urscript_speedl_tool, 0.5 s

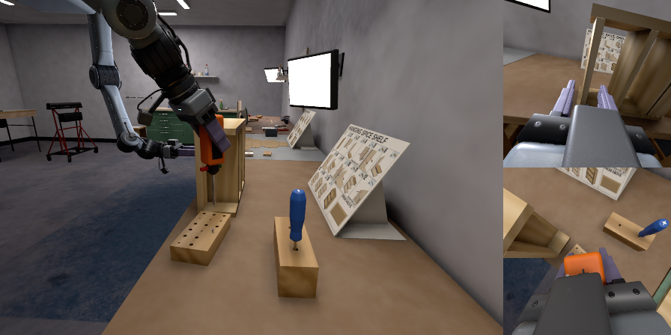R -77 103 546, 44 83 35, 63 -1 -77, 46. L -230 229 1007, 100 1 -6, -6 0 -100, 45. Base. Camera 1227, 1 28 96, 100 -2 0

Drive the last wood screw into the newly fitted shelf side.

speedl(in_tool([-0.040, -0.007, 0.048, 0.00, 0.00, 0.00]), a=5) # right
rq_move(157) # right
speedl(in_tool([0.000, 0.000, 0.000, 0.00, 0.00, 0.00]), a=5) # left
rq_move(133) # left
set_base([0.000, 0.000, 0.000])
